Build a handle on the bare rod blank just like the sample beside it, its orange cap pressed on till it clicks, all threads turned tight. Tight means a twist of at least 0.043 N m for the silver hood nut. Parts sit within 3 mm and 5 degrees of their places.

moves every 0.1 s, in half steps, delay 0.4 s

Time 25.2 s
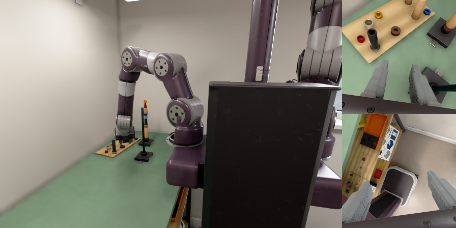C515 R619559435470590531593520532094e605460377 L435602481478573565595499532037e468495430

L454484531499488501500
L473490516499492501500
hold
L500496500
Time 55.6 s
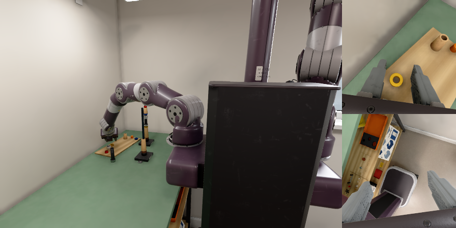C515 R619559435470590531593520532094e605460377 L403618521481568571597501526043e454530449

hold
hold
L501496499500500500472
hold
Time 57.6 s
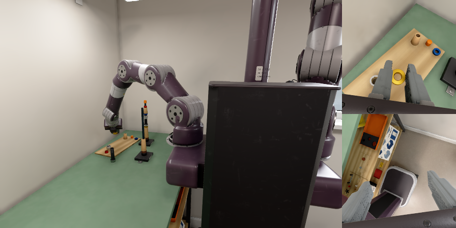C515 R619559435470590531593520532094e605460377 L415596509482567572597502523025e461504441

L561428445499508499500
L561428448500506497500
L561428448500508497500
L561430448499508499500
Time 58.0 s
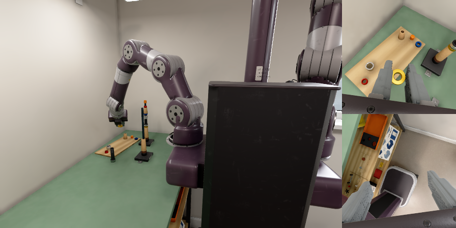C515 R619559435470590531593520532094e605460377 L428581497485567573598502519025e471486431

L563432449499510499500
L563436452499510499500
L564444456499514499500
L564454465499518499500
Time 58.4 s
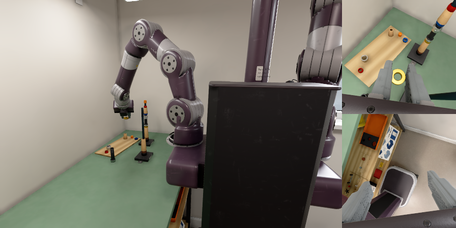C515 R619559435470590531593520532094e605460377 L440566486488567573599501515025e483473420

L555472481499522499500
L540492496500520497500
L523502502500512497500
hold
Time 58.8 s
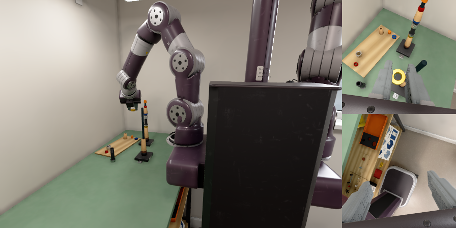C515 R619559435470590531593520532094e605460377 L453552476493567574600502508025e498464409

L503498500500502500500
L501498499
L501498501
L502500521
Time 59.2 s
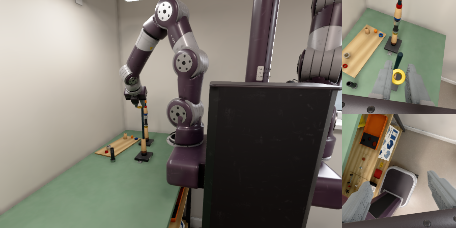C515 R619559435470590531593520532094e605460377 L462549474503568574600501496025e503462406

L504502542
L504504554
L504506551
L502508535
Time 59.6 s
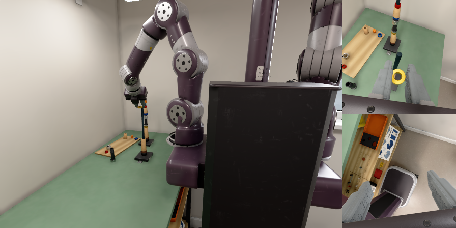C515 R619559435470590531593520532094e605460377 L462549474503568574600501495025e503462406

L502512518
L500512506
L503512500
L501508499
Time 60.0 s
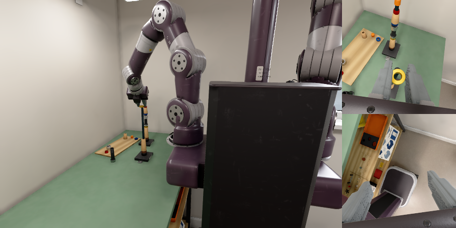C515 R619559435470590531593520532094e605460377 L462550484503568573600500495025e500463411

hold
hold
hold
L501526499
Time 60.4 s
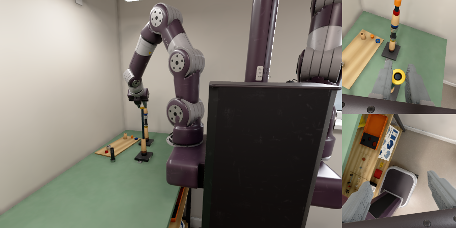C515 R619559435470590531593520532094e605460377 L462553486503568574600501495025e498465413

L501556499
L503578500e454532539
L503590500e446540545
L501596499
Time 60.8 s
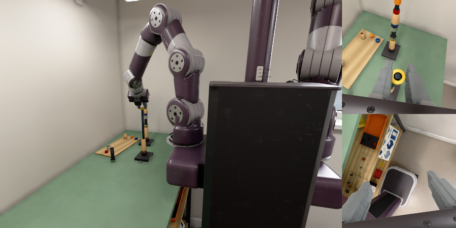C515 R619559435470590531593520532094e605460377 L462554486503568574600501495025e497465413

L501596499
L501592499
L503584497
L503564497
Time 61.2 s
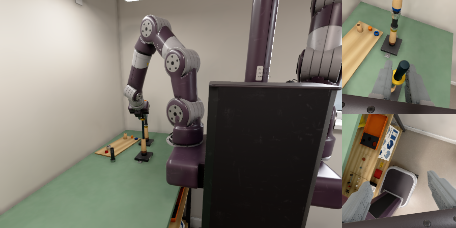C515 R619559435470590531593520532094e605460377 L462571486504568574600500495024e489471421

L503540497
L503524497
L501516499
L503514500
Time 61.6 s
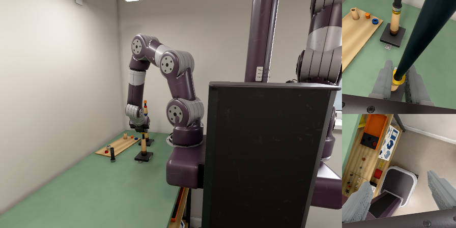C515 R619559435470590531593520532094e605460377 L462590486503568574600501495024e478484429

L503512500
L501506499
hold
hold
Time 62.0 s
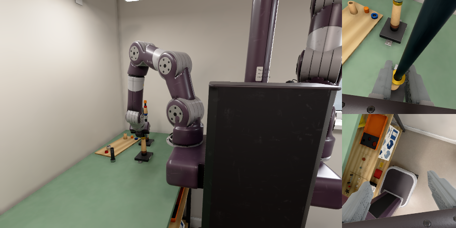C515 R619559435470590531593520532094e605460377 L462596486503568574600501495024e475490432

hold
L501502499499500499520
L501498499
hold
hold
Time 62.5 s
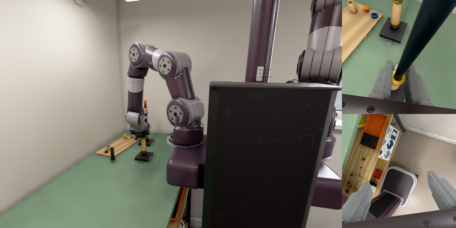C515 R619559435470590531593520532094e605460377 L462596486503567574600501495024e475491432

hold
hold
hold
L499496472
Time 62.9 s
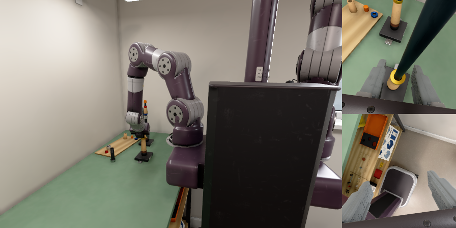C515 R619559435470590531593520532094e605460377 L462596486503568574600500495044e475491432

L493494446500498500500
L465498453497490500500
L435504479497482500500
L414512514496478499500
L405516544496476499500
L404518557494474500500
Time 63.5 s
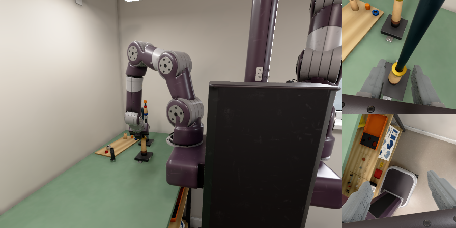C515 R619559435470590531593520532094e605460377 L461596481503568574600500496044e474490429

L406518554496474501500
L411518553496476501500
L413518550496476501500
L417520548496476501500
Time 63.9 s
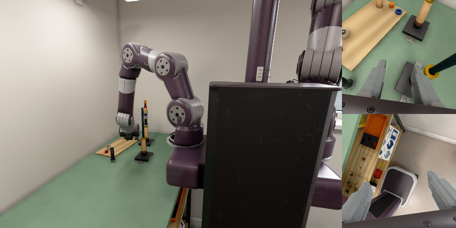C515 R619559435470590531593520532094e605460377 L445598482493569572600499510044e468493429

L419522547499476501500
L420522545499476501500
L424522544496478501500
L436518538497482503500
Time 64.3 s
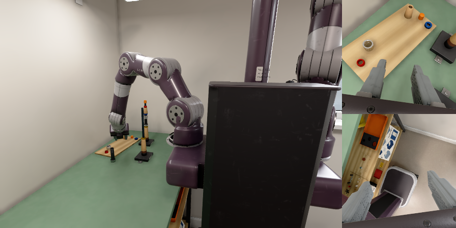C515 R619559435470590531593520532094e605460377 L425602494482572567596499526044e463500436

L448514531499484501500
L469506518
hold
L499496499500498503500
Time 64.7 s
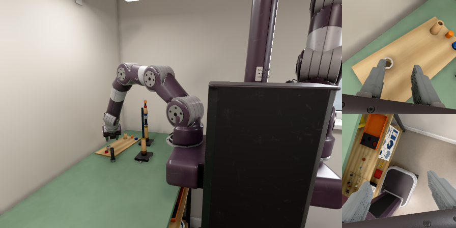C515 R619559435470590531593520532094e605460377 L409608503472573562591500541044e459510443

hold
hold
L503516500
L503534500
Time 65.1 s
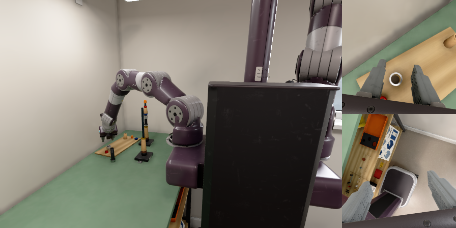C515 R619559435470590531593520532094e605460377 L401610508468574559588500547044e457515446

L503544500
L500538500
L501530499
L501520499
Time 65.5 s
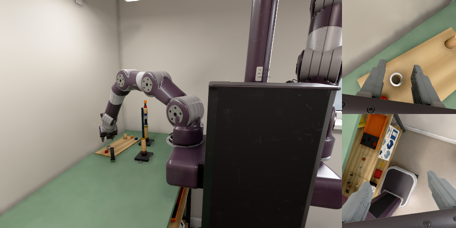C515 R619559435470590531593520532094e605460377 L401611508467574559588501548044e457516446

L501508499
hold
L503498497
hold
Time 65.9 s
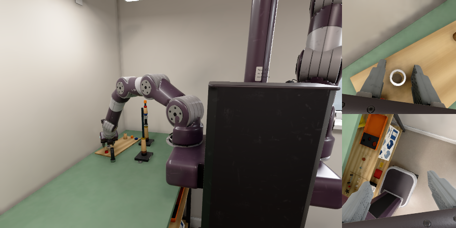C515 R619559435470590531593520532094e605460377 L401620508467574559588501548044e456524447

hold
L501498499500500500472
hold
hold
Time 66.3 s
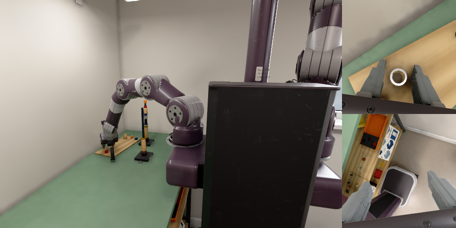C515 R619559435470590531593520532094e605460377 L401621508467574559588501548044e456525447

hold
hold
hold
L503470497
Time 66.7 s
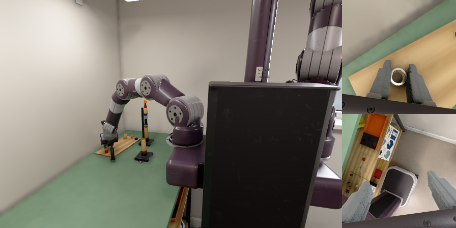C515 R619559435470590531593520532094e605460377 L401621508467574559588501548026e456525447

L504442493
L516424471
L530424448501498499500
L540430430501496499500
L544440420
L546454417499498499500e526432453
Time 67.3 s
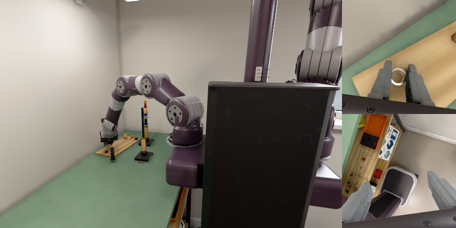C515 R619559435470590531593520532094e605460377 L402616507467573559588501548026e457520446

L546466417499496499500e525444454
L546482417e520460456
L546496417499498499500e516474457
L544508420499496499500e509484462
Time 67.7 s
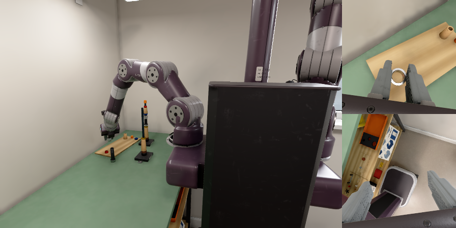C515 R619559435470590531593520532094e605460377 L409602494465573559587501550026e462503437

L542514424
L537516436500498500500
L527512451500498500500
L516506471
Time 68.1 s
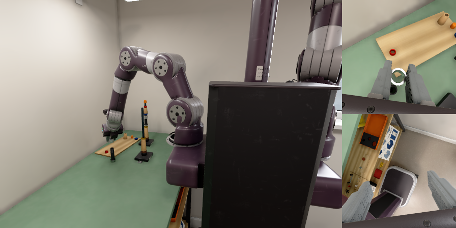C515 R619559435470590531593520532094e605460377 L418598477464573558586501552026e467494428

hold
hold
hold
hold
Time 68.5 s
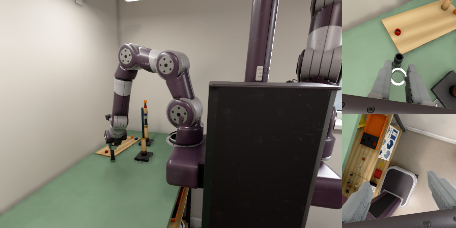C515 R619559435470590531593520532094e605460377 L426601464463573557584501554026e468493421

L490500516
L481502534
L475504543
L475504543
L479506536
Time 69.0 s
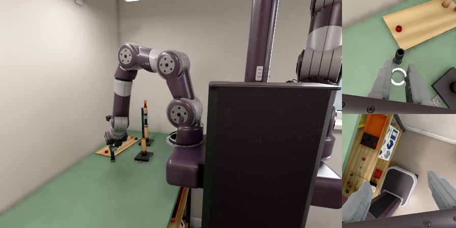C515 R619559435470590531593520532094e605460377 L426601462463574557584501554026e468493421

L485508527
L492510514
L497508503
L501504499
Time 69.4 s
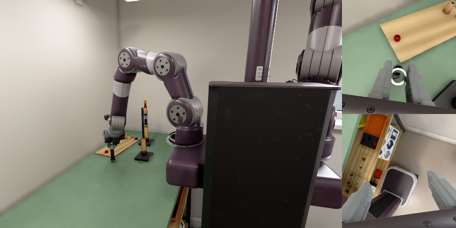C515 R619559435470590531593520532094e605460377 L421603471463574557584501554026e466496425

L501500499
hold
hold
L503506500
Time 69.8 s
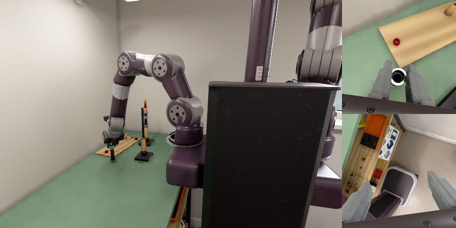C515 R619559435470590531593520532094e605460377 L419605474463574557584501554026e465499428

L503514500
L501516499
L501516499
hold
hold
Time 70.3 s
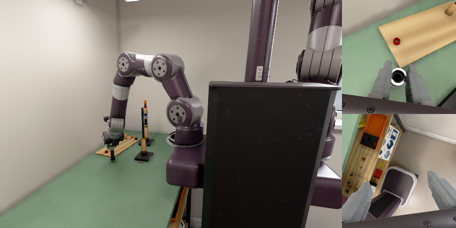C515 R619559435470590531593520532094e605460377 L419606474463574557584501554026e464500428

hold
L503500500500500500532
L503500500499502499500
L503502500490508496500
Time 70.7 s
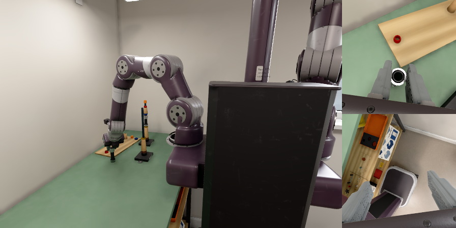C515 R619559435470590531593520532094e605460377 L419609474463573557584501554026e463502429

L503504500481518490500
L507506498471526486500
L507506496463530484500
L504504496464524485500
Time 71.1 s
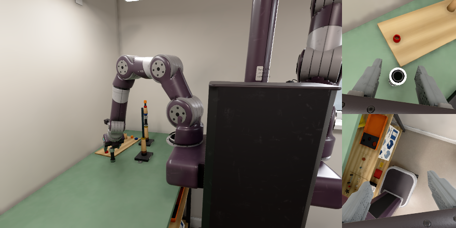C515 R619559435470590531593520532094e605460377 L419609474464574557585501553058e463502429

L503504494470516488500
L504504496471512489500
L504502496470508491500
L503502494467504491500
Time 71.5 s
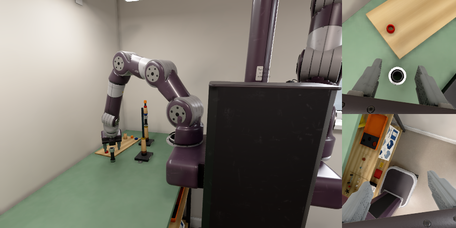C515 R619559435470590531593520532094e605460377 L420611474482588544593501536058e459499432

L501502493463500489500
L498502490463498492500
L498500490467500494500
L500498492477500495500
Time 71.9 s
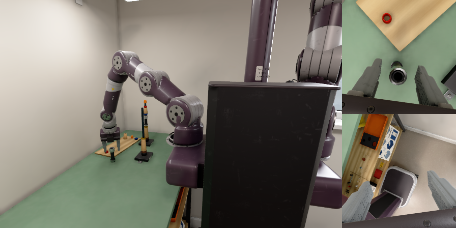C515 R619559435470590531593520532094e605460377 L420612473493596525596500528058e457498438

hold
hold
hold
L504498499500500500461
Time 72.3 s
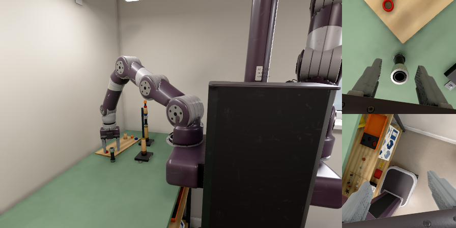C515 R619559435470590531593520532094e605460377 L420613472499600502596500528058e458502443

hold
L504498501
hold
hold
L501502499
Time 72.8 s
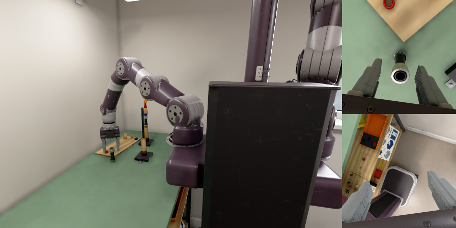C515 R619559435470590531593520532094e605460377 L420613472500600499596501528056e458503444

L501504499500506500490
L503506497500542500500
L501506499500582500500
L501506499499604499500
L501506499499608499500
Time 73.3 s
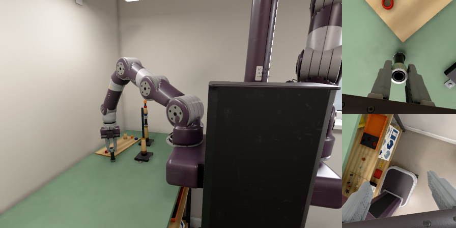C515 R619559435470590531593520532094e605460377 L421613472500600499596500528026e458504445

L501506499500608497500
L500506497500608497500
L500506497499606499500
L501506499500608500500
